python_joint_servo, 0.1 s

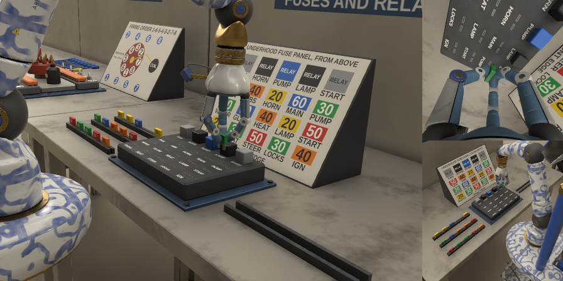R joints 14 17 -4 102 1 63 -18, 463 -129 985, -5 1 -100, 100 0 -5, 4, tips 0 -14 146, 6 5 143, -6 5 143. Torso joints 496. Base. Camera -113 -846 1258, 58 76 -29, 80 -60 3
arm.servo_j([0.242, 0.304, -0.075, 1.789, 0.016, 1.094, -0.321])
arm.gripper.move(0.004)
arm.move_thumb(0.000, -0.014, 0.146)
arm.move_index(0.006, 0.005, 0.143)
arm.move_middle(-0.006, 0.005, 0.143)
torso.move(0.496)
base.move(0.000, 0.000, 0.000)

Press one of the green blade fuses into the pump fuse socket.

arm.servo_j([0.267, 0.332, -0.084, 1.795, 0.019, 1.067, -0.357])
arm.gripper.move(0.000)
arm.move_thumb(0.000, 0.002, 0.137)
arm.move_index(-0.007, -0.004, 0.133)
arm.move_middle(0.008, -0.004, 0.133)
